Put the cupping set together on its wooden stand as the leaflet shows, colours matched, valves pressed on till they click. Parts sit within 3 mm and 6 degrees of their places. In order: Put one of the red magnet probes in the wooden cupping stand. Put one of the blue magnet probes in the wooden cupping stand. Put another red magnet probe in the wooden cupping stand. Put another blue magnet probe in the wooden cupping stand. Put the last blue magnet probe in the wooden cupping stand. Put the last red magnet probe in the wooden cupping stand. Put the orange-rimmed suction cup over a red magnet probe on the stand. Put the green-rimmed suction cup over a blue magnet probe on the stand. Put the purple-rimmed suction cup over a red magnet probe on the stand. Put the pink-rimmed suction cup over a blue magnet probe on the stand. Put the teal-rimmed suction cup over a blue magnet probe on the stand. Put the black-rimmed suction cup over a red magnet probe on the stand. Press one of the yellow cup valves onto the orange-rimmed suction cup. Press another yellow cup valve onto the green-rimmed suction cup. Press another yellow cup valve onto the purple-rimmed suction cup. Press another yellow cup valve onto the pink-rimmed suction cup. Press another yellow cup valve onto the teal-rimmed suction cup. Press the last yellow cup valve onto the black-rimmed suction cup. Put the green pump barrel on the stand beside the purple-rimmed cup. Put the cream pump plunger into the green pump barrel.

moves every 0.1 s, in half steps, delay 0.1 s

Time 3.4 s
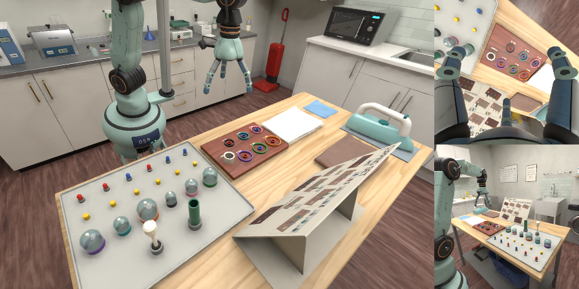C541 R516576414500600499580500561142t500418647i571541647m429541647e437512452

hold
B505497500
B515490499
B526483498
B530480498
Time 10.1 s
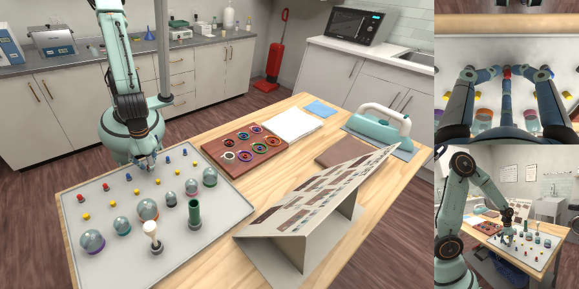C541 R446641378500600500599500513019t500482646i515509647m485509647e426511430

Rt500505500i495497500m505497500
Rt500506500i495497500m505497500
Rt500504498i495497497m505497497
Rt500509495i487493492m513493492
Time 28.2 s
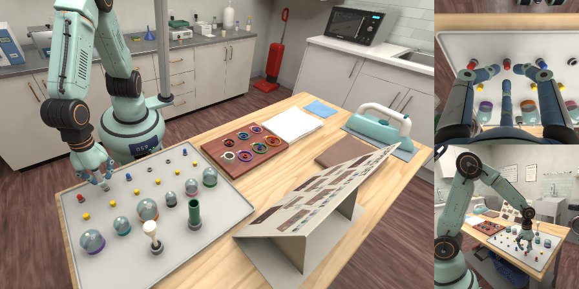C541 R416635355501600500599499512027t500479647i519511647m481511647e419514421

R500502500
R500516502
R499528504
R498530502
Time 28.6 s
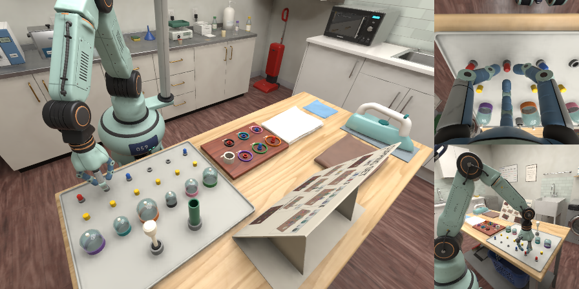C541 R416637356500600499599500512027t500479647i519511647m481511647e419515420

R498524502
R500512500
hold
hold
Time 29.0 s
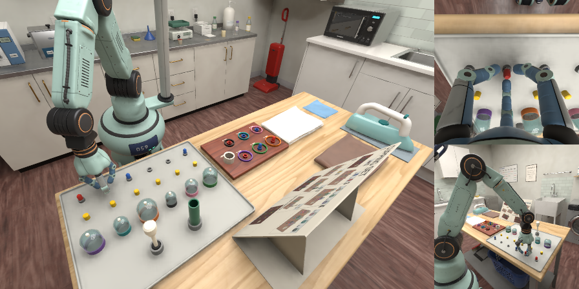C541 R416641356500600499599500512027t500479647i519511647m481511647e419516417

R500500500t500505500i495497500m504498500
hold
Rt500505500i495497500m504498500
Rt500505500i495497500m504497500
Rt500505500i495497500m504497500
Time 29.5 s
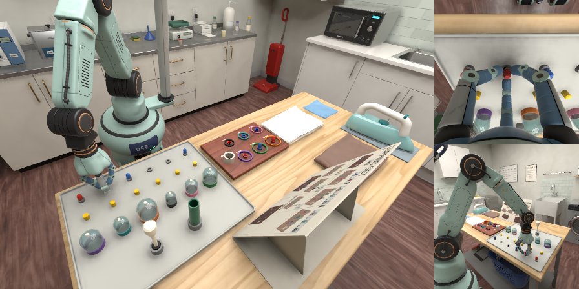C541 R416641356500600499599500512017t500484647i514508647m485509647e419516417

Rt500505500m505497500
Rt500501499i498498498m502499499
Rt500507496i490494494m509495495
Rt500513492i482490488m516491489
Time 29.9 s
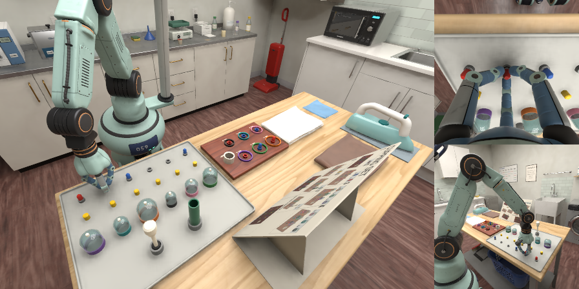C541 R416641356500600499599500512011t500487647i511507647m488507647e419516417

Rt500517491i478488486m521488486
R500498500i479488486
R500484500
R504468501
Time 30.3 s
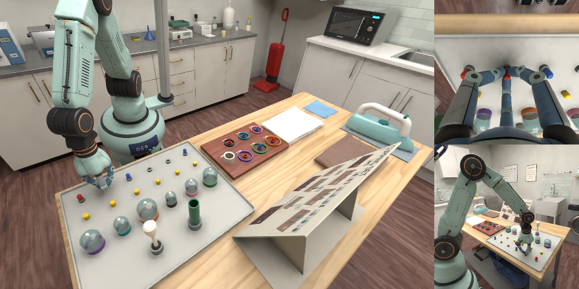C541 R416640356500600499599500512008t500489646i510506646m489506646e419516417

R521448507
R542438514
R568448524
R592462531502502500500
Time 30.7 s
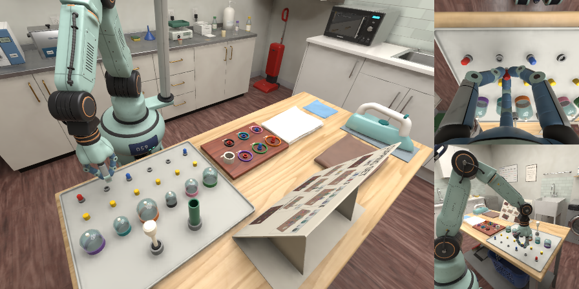C541 R422629358500600499599500512008t500489646i510506646m489506646e420513425

R602478533
R606486535502502500500
R607494537502502500500
R609498537500502500500
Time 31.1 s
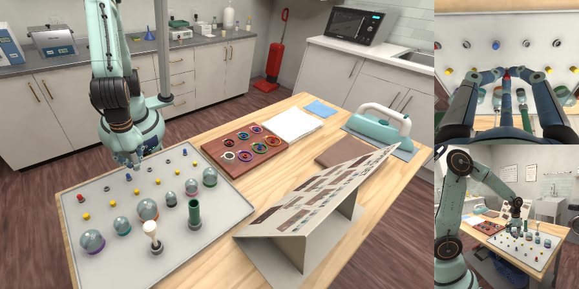C541 R444624365499600499599501511008t500489646i510506646m489506646e423510432

R608500535500502498500
R606500535502504498500
R604502535
R606502535
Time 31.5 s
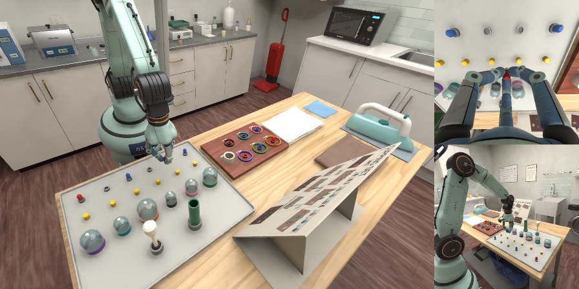C541 R468624373499600499600501509008t500489646i510506646m489506646e428511432

R608502535502502498500
R606502535
R606502535502502500500
R606502535500502500500
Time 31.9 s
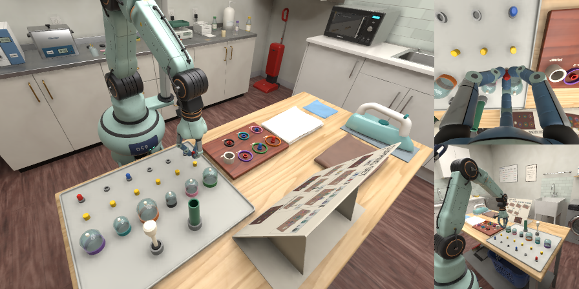C541 R491624380499600500600501508008t500489646i510506646m489506646e436514430

R608502535500502498500
R606502535502504498500
R606504535
R608508535
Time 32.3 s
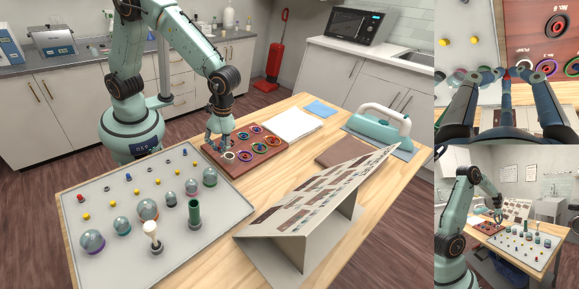C541 R514624388499600500600501505008t500489646i510506646m489506646e448520428

R602514533500502498500
R594524533
R566532523
R536534513
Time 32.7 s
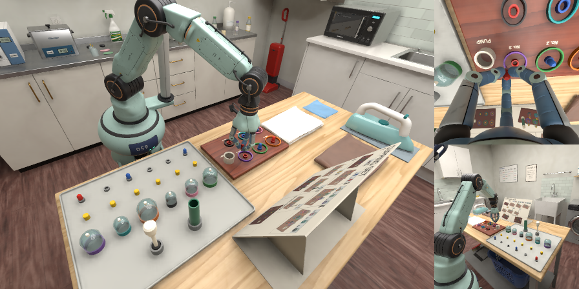C541 R535628395499600500600501504008t500489646i510506646m489506646e462529427

R513520504
R504506499
hold
hold
